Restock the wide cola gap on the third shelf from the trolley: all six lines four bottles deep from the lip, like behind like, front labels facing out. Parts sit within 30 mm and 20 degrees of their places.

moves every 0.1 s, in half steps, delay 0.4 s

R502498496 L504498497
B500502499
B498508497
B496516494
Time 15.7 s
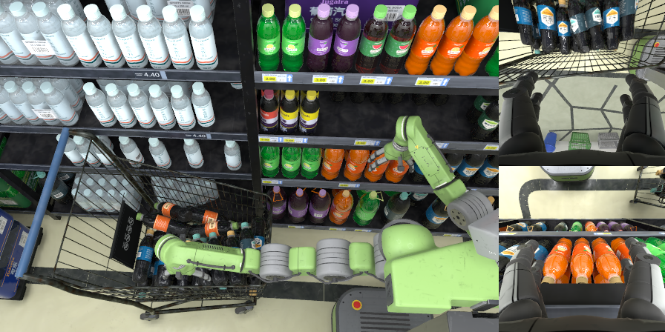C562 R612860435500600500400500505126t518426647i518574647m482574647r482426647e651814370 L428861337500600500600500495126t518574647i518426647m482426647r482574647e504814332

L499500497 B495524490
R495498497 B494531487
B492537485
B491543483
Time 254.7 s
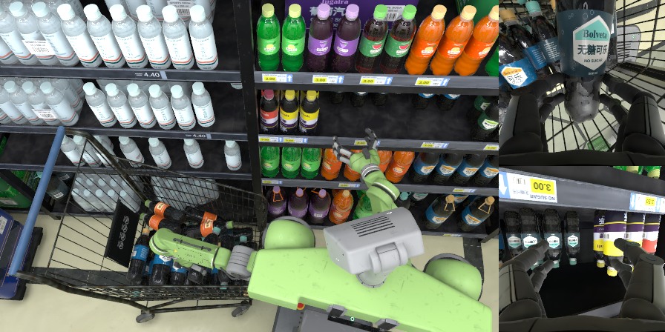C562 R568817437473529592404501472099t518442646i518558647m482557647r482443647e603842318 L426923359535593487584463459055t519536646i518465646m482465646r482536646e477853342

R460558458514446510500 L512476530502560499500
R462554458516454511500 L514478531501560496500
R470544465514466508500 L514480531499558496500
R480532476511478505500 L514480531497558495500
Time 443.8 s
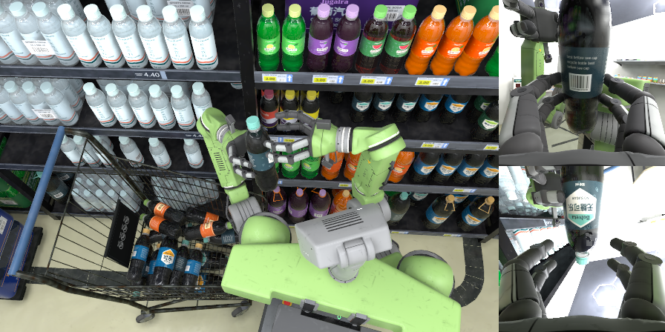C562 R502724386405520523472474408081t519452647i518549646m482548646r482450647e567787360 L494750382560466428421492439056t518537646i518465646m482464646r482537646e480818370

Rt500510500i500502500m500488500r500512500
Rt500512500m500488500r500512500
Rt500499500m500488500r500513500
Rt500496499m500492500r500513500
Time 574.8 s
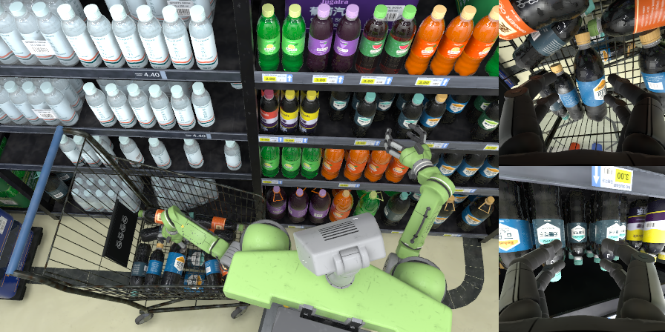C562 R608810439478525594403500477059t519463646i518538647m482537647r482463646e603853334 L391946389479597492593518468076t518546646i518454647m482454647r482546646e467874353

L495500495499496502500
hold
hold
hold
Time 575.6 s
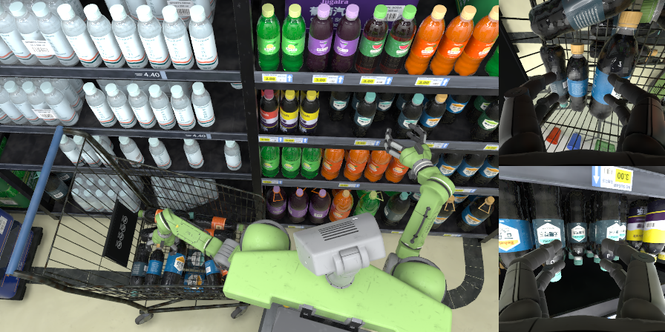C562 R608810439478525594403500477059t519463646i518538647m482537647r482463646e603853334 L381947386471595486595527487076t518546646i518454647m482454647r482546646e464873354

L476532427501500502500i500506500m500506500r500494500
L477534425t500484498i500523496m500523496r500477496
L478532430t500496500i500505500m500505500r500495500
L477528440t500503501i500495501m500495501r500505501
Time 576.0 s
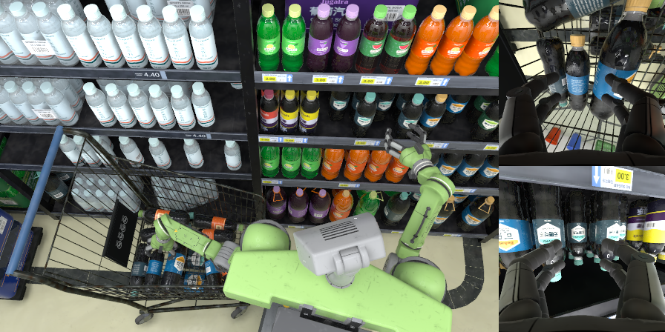C562 R608810439478525594403500477059t519463646i518538647m482537647r482463646e603853334 L379950379471595486595527487067t518541646i518458647m482458647r482541646e463874352

L482530458i500489501
L487532478i500494500
L493534488t500503500m500498500r500503500
L498536493r500505500
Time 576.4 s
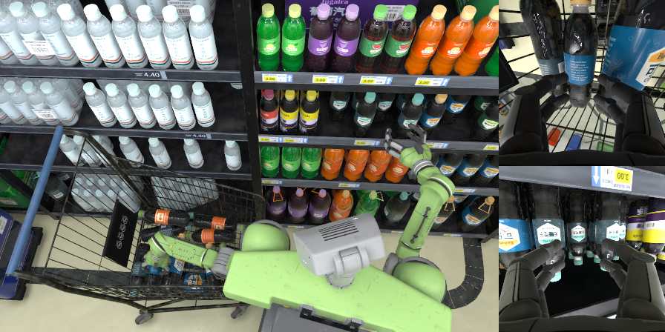C562 R608810439478525594403500477059t519463646i518538647m482537647r482463646e603853334 L374957364471595487595528487040t518530645i518473645m482473645r482526645e461874347

L504528495
L502512499r500507501
L500498500r500502500
hold
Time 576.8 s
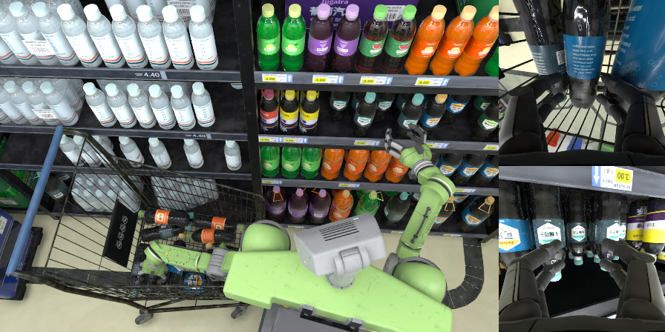C562 R608810439478525594403500477059t519463646i518538647m482537647r482463646e603853334 L370963358470595487595528487058t518537647i518463647m482463647r482532646e455872347

Lr500499500
Lr500499500
L498502499500498500500t500506500i500494500m500494500r500505500
L497508497t500508500i500491500m500491500r500508500
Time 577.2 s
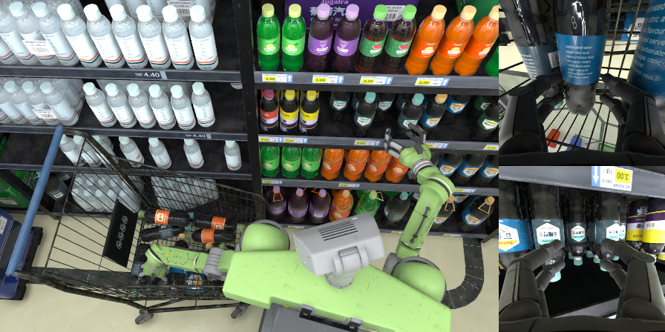C562 R608810439478525594403500477059t519463646i518538647m482537647r482463646e603853334 L370966358470595487595528487059t518538647i518463646m482463647r482539647e454872346

L497510497t500507500
L499510496
L501508496
L501508496i500493501
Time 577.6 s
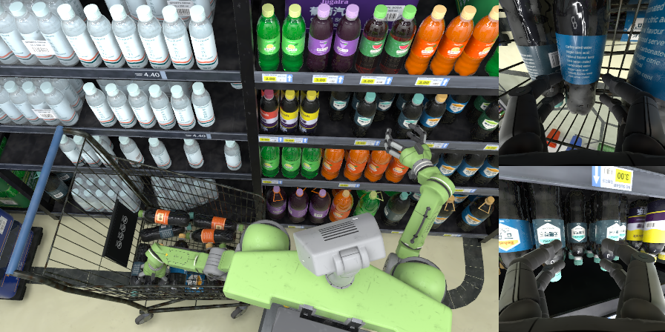C562 R608810439478525594403500477059t519463646i518538647m482537647r482463646e603853334 L370967358470595486595528488061t518539647i518462647m482462647r482539647e454872347

L503510497i500492501r500501500
L503514497i500490501
L505514495t500501500i500489501
L505514495i500488501m500499500
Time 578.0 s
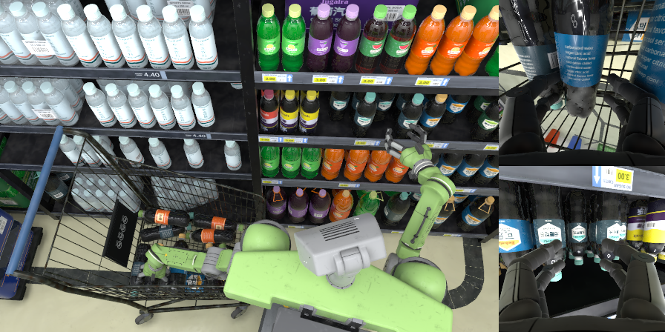C562 R609810439478525594403500477059t519463646i518538647m482537647r482463646e603853334 L369968358470594487595529488070t518545647i518459646m482454647r482545647e452871347

L505514495i500488501
R496498499 L505516495i500487501
Lt500502500
Li500486501
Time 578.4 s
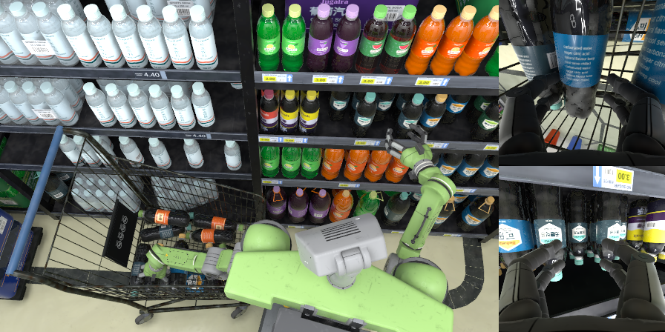C562 R609810439478525594403500477059t519463646i518538647m482537647r482463646e603853334 L370969358469594487595529488071t518545647i518458646m482454647r482546647e453871347

L504516495i500486501
Li500485501
hold
Li500484501
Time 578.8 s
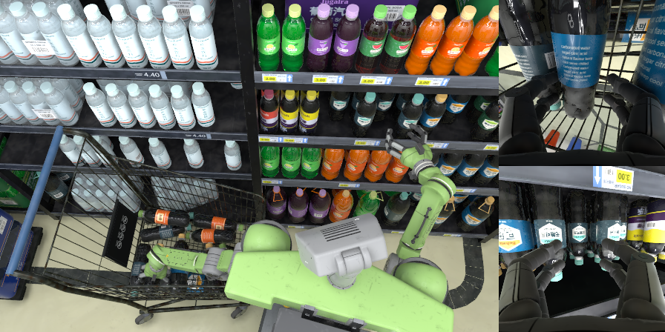C562 R609810439478525594403499477059t519463646i518538647m482537647r482463646e603854334 L370969358469594488595529488073t518546647i518457646m482454647r482546647e453871347

Li500484501
L501514496497498495500t500494500i500497501m500506500r500494500
Lt500489500i500500501m500511500r500489500
Lt500488500m500512500r500488500
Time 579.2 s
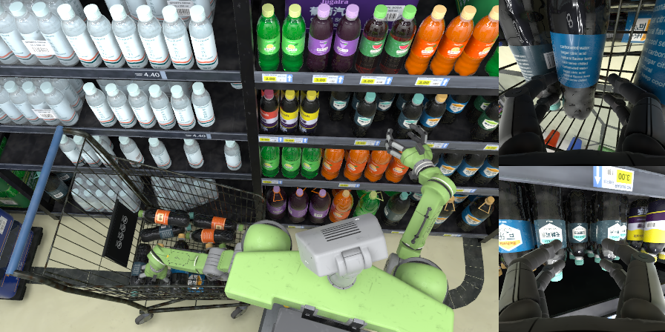C562 R609810439478525594403499477059t519463646i518538647m482537647r482463646e603854334 L370969358469594488595530488074t518547647i518457646m482454647r482546647e453872346

Lt500488500i500499501m500499500r500488500
Lt500488500
Lt500488497i500521497m500522496r500482496
Lt500477491i500543488m500545485r500465487
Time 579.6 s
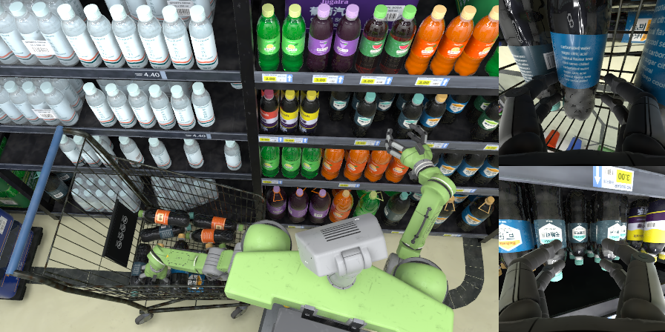C562 R609810439478525594403500477059t519463646i518538647m482537647r482463646e603854334 L370969358469594488595530488064t518539647i518459646m482460647r482539647e453871347

Lt500467485i500558476m500557474r500452476
Li500554478m500553476
Lt500465486
Li500551479m500551477
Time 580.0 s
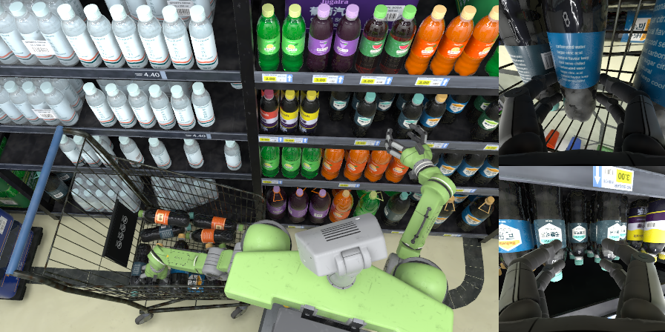C562 R609810439478525594403500477059t519463646i518538647m482537647r482463646e603854334 L370970357470594487595529488056t518533646i518460645m482462646r482533646e452871347

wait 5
L505500497
L507486498
L508468500t500466486i500552478
L505450504
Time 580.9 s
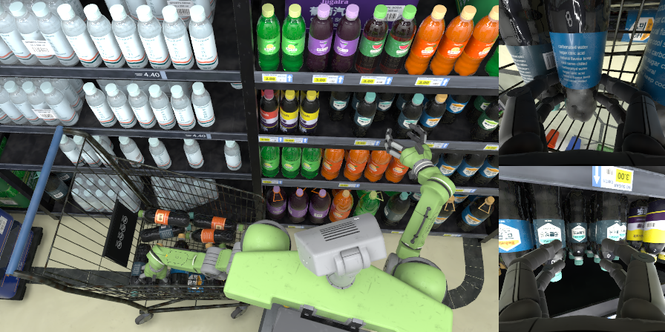C562 R609810439478525594403500477059t519463646i518538647m482537647r482463646e603853334 L370970357470594487595529488055t518532646i518461645m482464646r482533646e452871347

L507432504
L511414505
L512404508
L511404507
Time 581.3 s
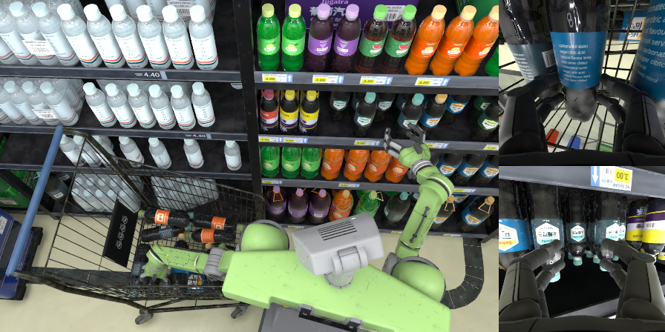C562 R608810439478525594403500477059t519463646i518538647m482537647r482463646e603854334 L371967357471595486596527488055t519533646i518462645m482464646r482533646e455873346

L509418505
L507436504
L506460502
L502478501
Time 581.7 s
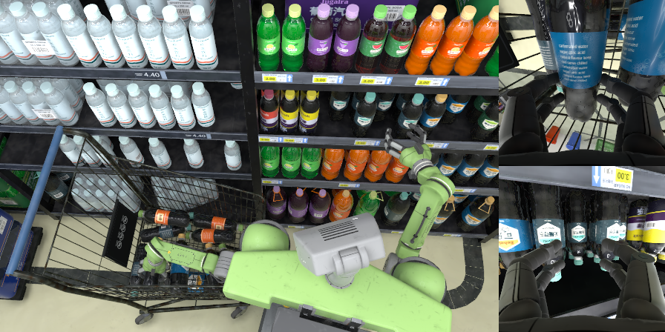C562 R608810439478525594403500478059t519463646i518538647m482537647r482463646e603853334 L374950359471595486595527488055t519533646i518462645m482464646r482533646e463875344

L501492498
hold
hold
hold
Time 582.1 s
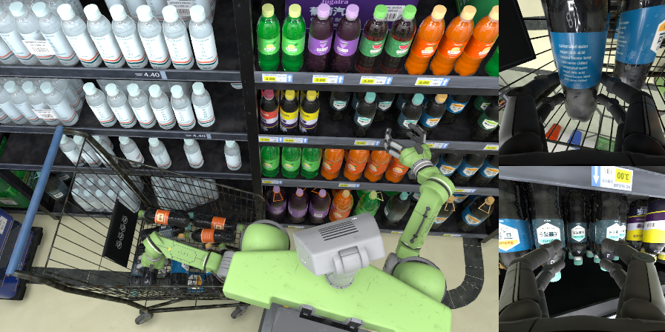C562 R608810439478525594403500477059t519463646i518538647m482537647r482463646e603853334 L375939360471595486595527488055t519533646i518462645m482464646r482533646e466874344

R485502494502492501500t500497500i500502500m500503500r500497500 L514484510505504497500
R461506491503482503500t500491500i500508500m500509500r500491500 L529474522511508491500
R435508488505470505500t500486500i500513500m500514500r500486500 L547460540519512484500
R415510485507462506500t500484500i500517500m500517500r500483500 L561448550524516480500
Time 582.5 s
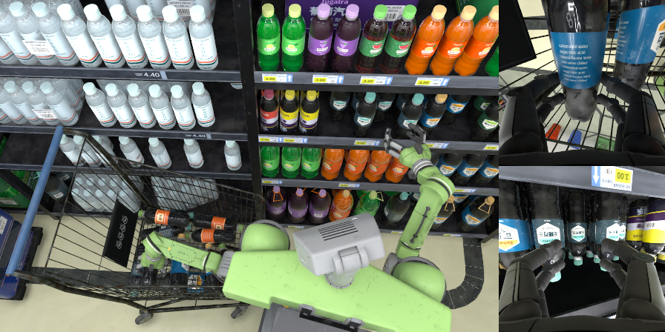C562 R608810439478525594403500477059t519463646i518538647m482537647r482463646e603853334 L375939360471595486595527488055t519533646i518462645m482464646r482533646e466874344

R397512482509458506500t500487500i500514500m500514500r500486500 L572436561529518477500
R385512481511454507500 L575428566533520476500
R379512480511454507500 L575422568533520476500
R378512477508454508500 L573416567533518476500
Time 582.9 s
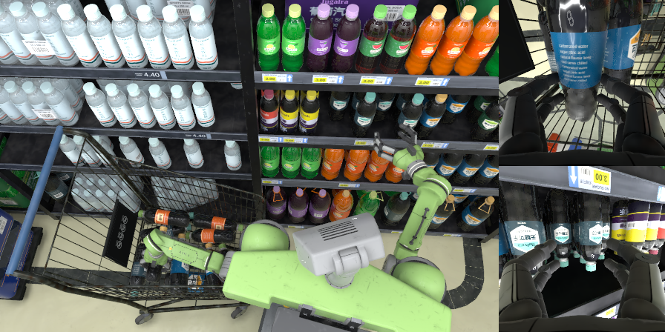C562 R595812437460521589409498460085t519449647i518550647m482551647r482450647e601855333 L384932368480598498597519483055t519533646i518462645m482464646r482533646e469874343

R379512473508452508500 L569414566533516478500
R381512474510450509500 L567412566532516480500
R392510477510456509500 L567412566532518480500e501478502
R406510481508462508500 L569410566532518480500
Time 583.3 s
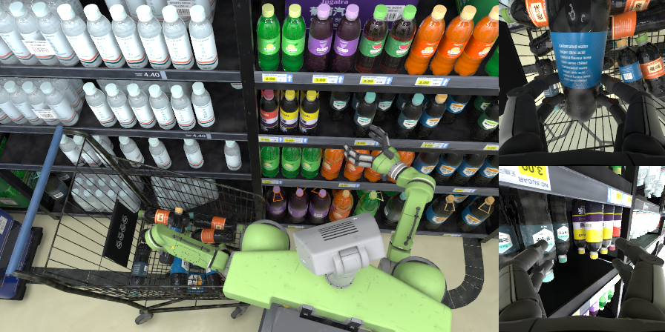C562 R572814434437514576423498436101t519441647i518558647m482559647r482442646e598858333 L398920381495598519596510474055t519533646i518462645m482464646r482533646e472871343

R428508483507472506500 L570412564532518482500
R452504487505482504500 L574416564532520482500
R475500491503490503500 L580420563530522481500
R491500494 L585422562530524481500
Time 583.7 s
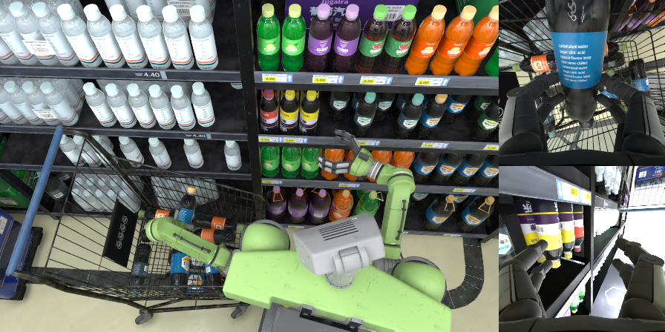C562 R548816429415506553447499415101t519441647i518558647m482559647r482441646e595860335 L412902395511591539593504464055t519533646i518462645m482464646r482533646e474867343

L590424560528528481500
L593428554526530480500
L598432550524530480500
L604436545522532479500e510488509
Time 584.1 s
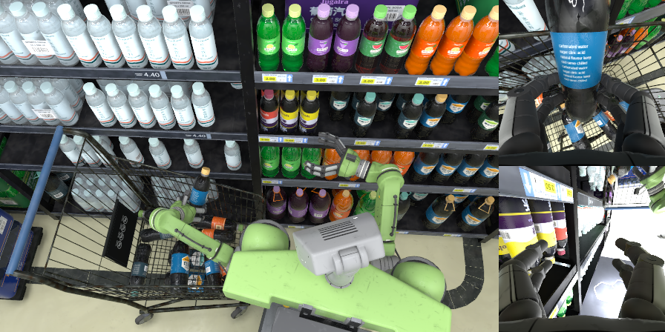C562 R538817427409502542458500409101t519441647i518558647m482559647r482441646e592861337 L428886410528579554588502452055t519533646i518462645m482464646r482533646e476861343

L609440540520534479500e509494513
L611442534518534478500
L614446529516534478500
L618450524516532478500
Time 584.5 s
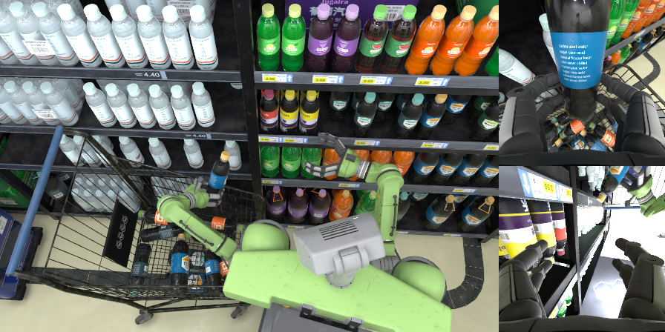C562 R538817427409502542458500409101t519441647i518558647m482559647r482441646e592861337 L451870422552563558574501433055t518533646i518462645m482464646r482533646e479856345

L621456519516530478500
L623458513515530477500
L626460507515528475500
L623462504515524475500
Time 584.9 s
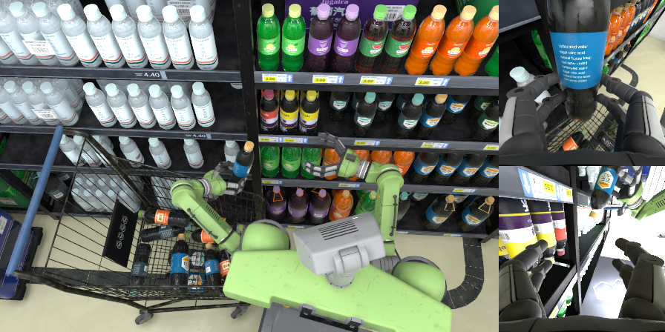C562 R538817427409502542458500409101t519441647i518558647m482559647r482441646e592861337 L472861429570550550558500419055t518533646i518462645m482464646r482533646e481855347

L616468500515520477500
L600470498514516479500
L576478496511510484500
L551484497507506489500
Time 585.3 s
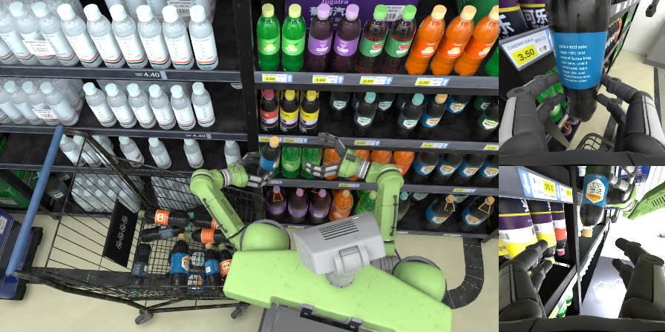C562 R538817427409502542458500409101t519441647i518558647m482559647r482441646e592861337 L498853432586534539541501409055t518533646i518462645m482464646r482533646e486855348

L528490497504504493500
L511492497
hold
hold
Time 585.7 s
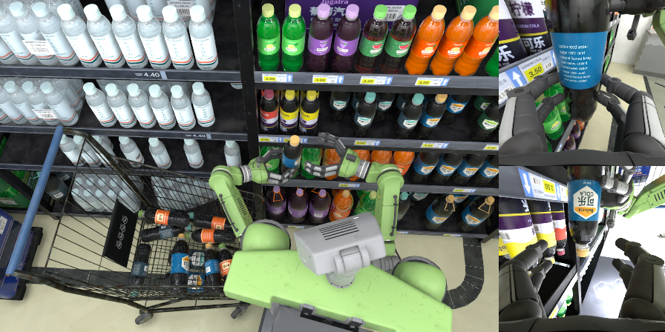C562 R538817427409502542458500409101t519441647i518558647m482559647r482441646e592861337 L517848432592521532532504405055t518533646i518462645m482464646r482533646e490858345

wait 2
R483502502502512499500t500508500i500495500m500495500r500506500
R465506505502526499500t500514500i500489500m500490500r500512500
R454506508504528501500i500488500m500489500r500513500 L501496496
R451504514504524501500i500489500m500489500r500512500
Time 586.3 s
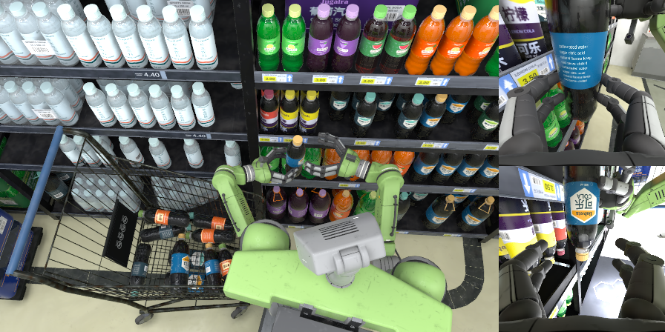C562 R538817427409502542458500409101t519441647i518558647m482559647r482441646e592861337 L519847432593518531531504405055t518533646i518462645m482464646r482533646e491859345

R455502519502516501500i500488500m500489500r500512500
R463500521t500503500i500488500m500488500r500512500
R479500515t500505500i500488500m500488500r500512500
Rt500508500i500501500m500488500r500512500
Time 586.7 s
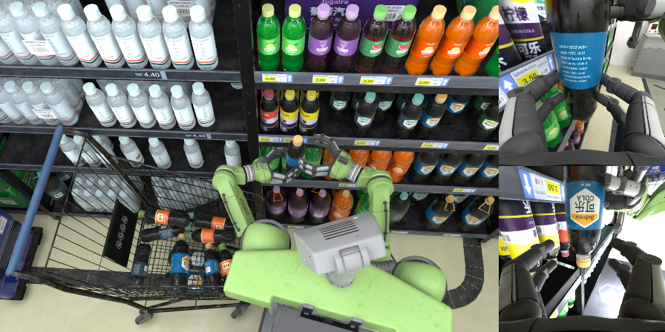C562 R532819429416502554446501416080t519453647i518549647m482550647r482451646e589863333 L519847432593518531531504405055t518533646i518462645m482464646r482533646e491859345

Rt500511500m500488500r500512500
Rt500512500m500488500r500512500 L502494494502500499500
Rt500501500m500487500r500512500
Rt500506499i500490499m500490497r500507498
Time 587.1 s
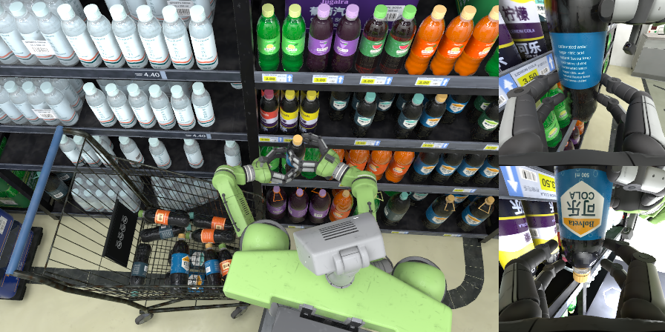C562 R524819433420501560440502420065t519458647i518539647m482537647r482466646e586863334 L519847432593518531531504405055t519532646i518461645m482464646r482533646e491859345

Rt500521494i500468493m500471488r500525489
Rt500534487i500452483m500455475r500542475
Rt500538484i500448478m500452471r500546471
Rm500453472r500544472
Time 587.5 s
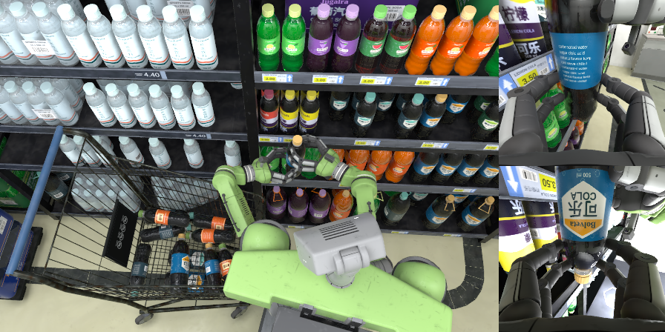C562 R524819433420501560440502420061t519465647i518542647m482528648r482477647e586863334 L519847432593518531531504405055t518532646i518461645m482464646r482533646e491859345

Rr500543473
Rr500543474
R501498496
R501496496
R501492496
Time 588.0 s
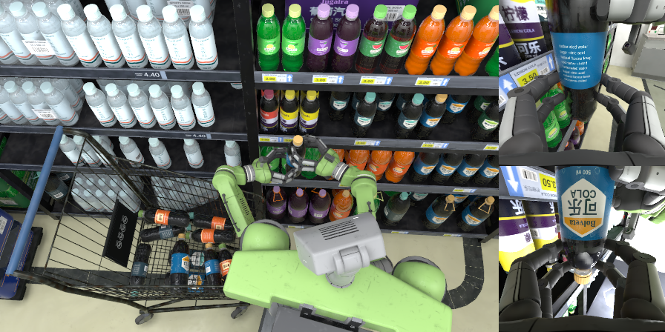C562 R524819433420501560440502420055t519468646i518539646m482525646r482480645e586863334 L519847432593518531531504405055t518533646i518462645m482464646r482533646e491859345

R501490496
hold
hold
hold
L501500496t500482495i500529493m500528492r500473492
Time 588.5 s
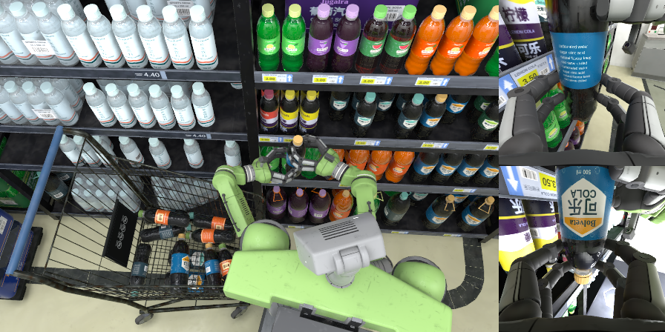C562 R524818433420502560440502420055t519468646i518539646m482525646r482480645e586863334 L519847432593518531531504405055t518533646i518462645m482464646r482533646e491859345

Lt499500500i500501500m500501500r500499500
Lt500501500i500499500m500499500r500501500
Lt500501500i500499500m500499500r500501500
Lt500501500i500499500m500499500r500501500
Lt500502500i500498500m500498500r500501500
Lt500509500i500492501m500492500r500510500
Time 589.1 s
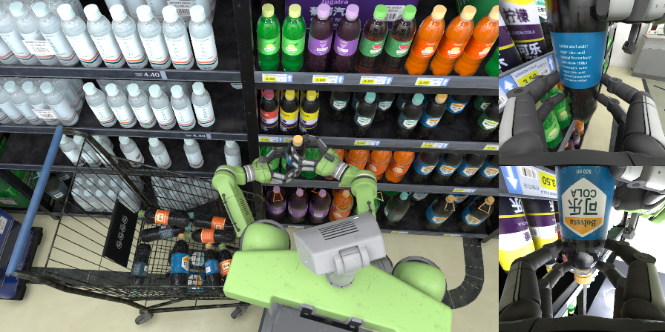C562 R524818433420502560440502420055t519468646i518539646m482524646r482480645e586863334 L519847432593517531531504405061t518536646i518459646m482461646r482536646e491859345

Lt500514500i500487501m500487500r500518500
Lt500517500i500484501m500484500r500519500
Lt500517500i500483500m500483500r500517500
Lt500517500i500483500m500483500r500516500
Lt500518500i500485500m500483500r500516500
Lt500511501m500489500r500512500
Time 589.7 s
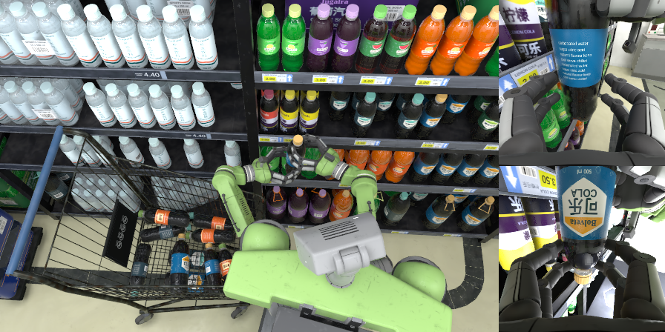C562 R524818433420501560440502420055t519468646i518539646m482524646r482480645e586863334 L519847432593517531531504405077t518544646i518451647m482454647r482545647e491859345

Lt500505500i500497500
Lt500501500i500501500
hold
hold
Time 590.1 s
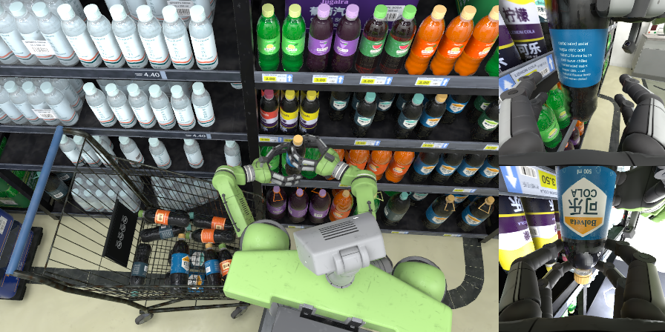C562 R524818433420501560440502420055t519468646i518539646m482524646r482480645e586863334 L519847432593517531531504405122t518568647i518429647m482431647r482567647e491859345

hold
L491496494
L472494488
L449490480
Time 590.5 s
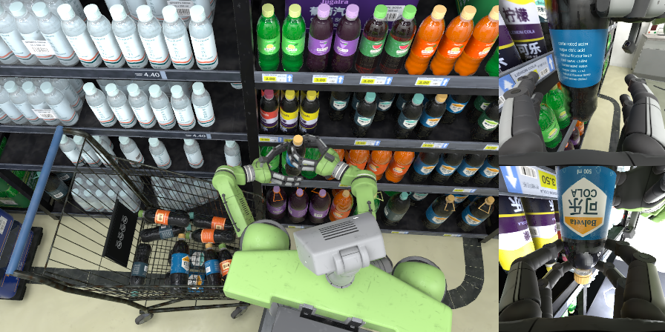C562 R524818433420501560440502420055t519468646i518539646m482524646r482480645e586863334 L519847432593517531531504405126t518573647i518427647m482426647r482573647e491859345

L431484473
R511492497500502500500 L416492479497496503500
R531488500500504500500 L408508494492490508500
R558480501502508501500 L401526506485482510500
R582474502501514502500 L393540512480476513500
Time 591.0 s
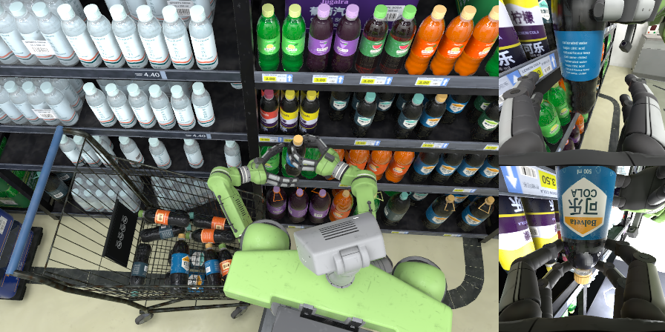C562 R524818433420501560440502420055t519468646i518539646m482524646r482480645e586863334 L513846430593517531531504405126t518573647i518427647m482426647r482573647e490858345

R605466502501518502500 L388550507477470515500
R618466499501520502500e526492488 L387552496475464514500
R627464499502522501500e528488489 L388554486474458518500e482510491
R627466497502524501500 L390552476471456521500
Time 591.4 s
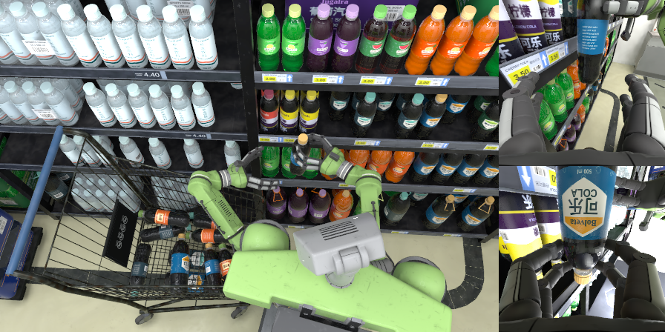C562 R530816434422501562438502422055t519468646i518539646m482524646r482480645e587862334 L494848428590523536537500407126t518573647i518427647m482426647r482573647e484855348

R627466497499524502500 L392548469470456525500
R630466496499524502500 L396540463469456529500
R630470494499524504500 L398536458467456530500
R629472491499524504500 L399532452465458528500
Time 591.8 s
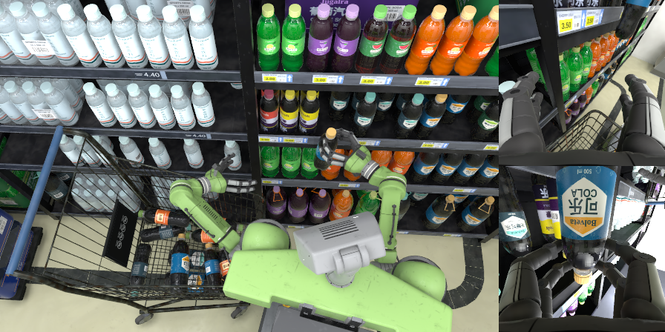C562 R554810435431500573428502431055t519468646i518539646m482524646r482480645e593861332 L470859429576539552559490420126t518573647i518427647m482426647r482573647e479855348

R629472491499524504500 L397532443466458526500
R627470489498524501500 L398532435466456526500
R628470487498524501500 L404528433467458522500
R630470488496526501500 L415522433469460521500e492510498
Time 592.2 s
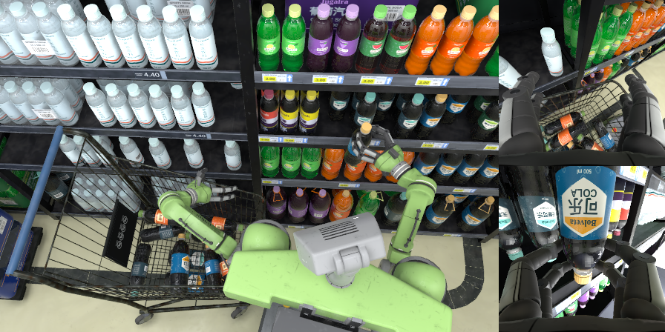C562 R581804435444500583417501444055t519468646i518539646m482524646r482480645e599859331 L447869423549563560582488445126t518573647i518427647m482426647r482573647e478856346

R629470491496530499500t499535486i501448478m501454473r501542475e538472506 L433514440477468517500e492512498
R628468495496534499500 L454508454482476512500
R625470499498534499500 L472502472489486509500
R626476503502538501500 L487504486495492505500
